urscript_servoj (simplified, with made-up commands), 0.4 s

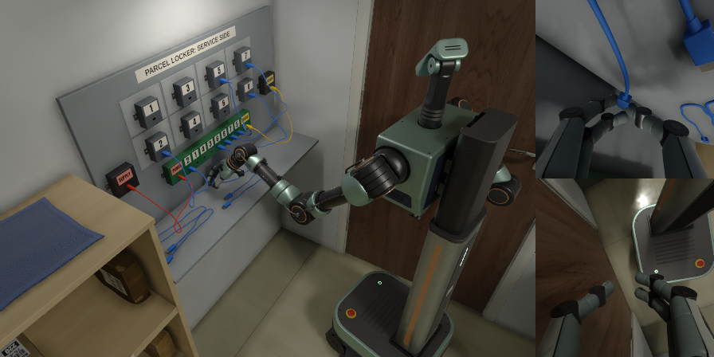R joints -50 5 136 2 -101 -77, 100 -257 664, -25 -4 -97, 14 99 -8, 27, tips 0 -23 145, 12 22 147, -12 21 146. L joints 38 7 76 -16 -74 -39, 733 378 874, 60 38 -70, -72 64 -27, 2, tips 0 10 144, 12 -15 146, -12 -2 142. Torso joints 620. Base. Camera -345 1012 1849, 59 -52 -62, -69 -72 -5
right: servoj([-0.8710, 0.0940, 2.3803, 0.0380, -1.7612, -1.3506])
right: rq_move(200)
right: set_thumb([0.000, -0.023, 0.145])
right: set_index([0.012, 0.022, 0.147])
right: set_middle([-0.012, 0.021, 0.146])
left: servoj([0.6647, 0.1217, 1.3253, -0.2800, -1.2895, -0.6742])
left: rq_move(252)
left: set_thumb([0.000, 0.010, 0.144])
left: set_index([0.012, -0.015, 0.146])
left: set_middle([-0.012, -0.002, 0.142])
set_torso([0.620])
set_base([0.000, 0.000, 0.0000])

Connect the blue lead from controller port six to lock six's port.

right: servoj([-0.8698, 0.0932, 2.3795, 0.0370, -1.7619, -1.3513])
right: rq_move(201)
left: servoj([0.5367, 0.2429, 1.7716, 0.0154, -1.5507, -0.8501])
left: rq_move(255)
left: set_thumb([0.000, -0.013, 0.131])
left: set_index([0.012, 0.012, 0.133])
left: set_middle([-0.012, 0.008, 0.137])
